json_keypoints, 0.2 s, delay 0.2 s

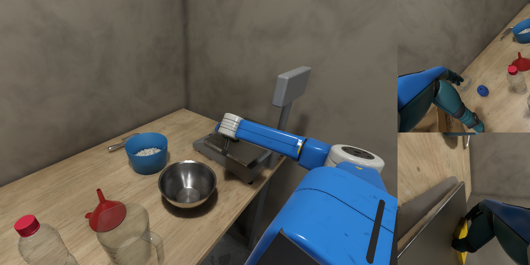R 543 -651 21, -6 -71 -70, 100 -8 0, 30, tips 13 16 124, 14 76 125, 6 45 63. L 459 193 283, 0 0 -100, -100 0 0, 96, tips 15 12 123, 21 -106 124, 4 -106 125. Base. Head -43 31. Camera 118 -61 483, 62 -58 -52, -68 -73 0
{"right": {"points": [549.4, -565.3, 105.1, 517.7, -648.7, 21.1, 567.3, -652.8, 21.1], "thumb": [13.3, 15.9, 123.9], "index": [13.9, 76.5, 124.8], "middle": [6.1, 44.8, 63.0]}, "left": {"points": [459.6, 193.1, 402.5, 401.4, 193.1, 282.7, 517.4, 193.2, 282.4], "thumb": [15.2, 12.0, 123.1], "index": [21.2, -105.7, 124.2], "middle": [4.1, -106.2, 125.3]}, "base": [0.0, 0.0, 0.000], "head": [-0.750, 0.549]}

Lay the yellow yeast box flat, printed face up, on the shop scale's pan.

{"right": {"points": [549.6, -566.5, 106.7, 524.7, -650.0, 22.3, 560.0, -652.9, 22.2], "thumb": [16.3, 34.7, 120.5], "index": [16.9, 56.7, 120.4], "middle": [6.2, 44.9, 63.0]}, "left": {"points": [460.3, 191.7, 402.5, 402.0, 191.8, 282.6, 518.0, 192.0, 282.3]}, "base": [0.0, -0.1, 0.000]}
